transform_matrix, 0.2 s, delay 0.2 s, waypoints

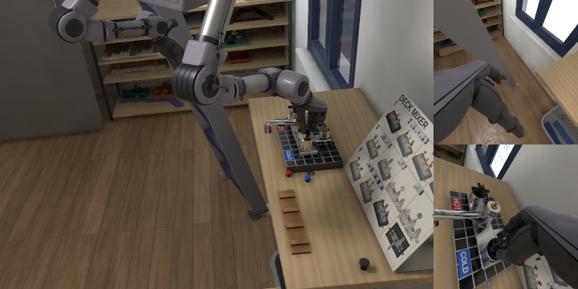R 212 -288 131, 0 0 -100, 100 9 0, 26, tips 14 25 124, 22 66 126, 5 66 126, -12 43 56, -28 40 51. L 158 250 219, 9 -53 -84, -70 -63 33, 96, tips 15 12 123, 26 -105 124, 5 -106 125, -16 -106 122, -40 -102 103. Base. Camera -726 -999 867, 52 65 -56, 74 -67 -10
right matrix: -0.090 0.996 0.001 0.212 0.996 0.090 0.002 -0.288 0.002 0.001 -1.000 0.131; gripper: 0.026; thumb: 0.014 0.025 0.124; index: 0.022 0.066 0.126; middle: 0.005 0.066 0.126; ring: -0.012 0.043 0.056; little: -0.028 0.040 0.051
left matrix: 0.705 -0.703 0.090 0.158 -0.562 -0.632 -0.533 0.250 0.432 0.325 -0.841 0.219; gripper: 0.096; thumb: 0.015 0.012 0.123; index: 0.026 -0.105 0.124; middle: 0.005 -0.106 0.125; ring: -0.016 -0.106 0.122; little: -0.040 -0.102 0.103
base: 0.000 0.000 0.000

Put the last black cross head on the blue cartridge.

right matrix: -0.076 0.997 0.003 0.212 0.997 0.076 -0.002 -0.288 -0.002 0.003 -1.000 0.117; gripper: 0.029; thumb: 0.014 0.023 0.124; index: 0.023 0.070 0.126; middle: 0.005 0.070 0.126; little: -0.027 0.039 0.051
left matrix: 0.703 -0.706 0.088 0.159 -0.568 -0.631 -0.528 0.250 0.428 0.321 -0.845 0.218
base: 0.000 0.000 0.001
